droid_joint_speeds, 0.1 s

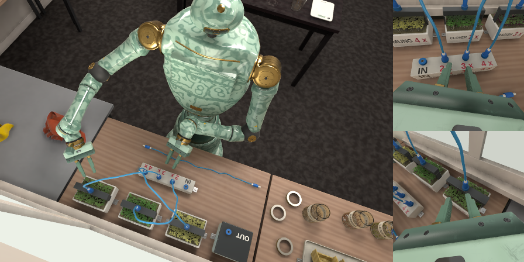R joints 39 46 -30 76 103 -62 -34, 602 -328 168, 56 53 -64, 73 -69 7, 32. L joints 26 13 -70 108 6 -93 83, 424 -21 106, 78 -14 -61, -27 -95 -12, 32. Torso joints 383. Base. Camera 747 139 1226, -43 -8 -90, -34 94 7

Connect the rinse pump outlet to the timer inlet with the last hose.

[0.06, 0.29, -0.30, 0.67, -0.33, -0.37, 0.69, 0.71, -0.01, 0.42, 0.26, 0.61, 0.93, -0.49, -0.56, 0.71, -0.002, 0.000, 0.000, 0.00]
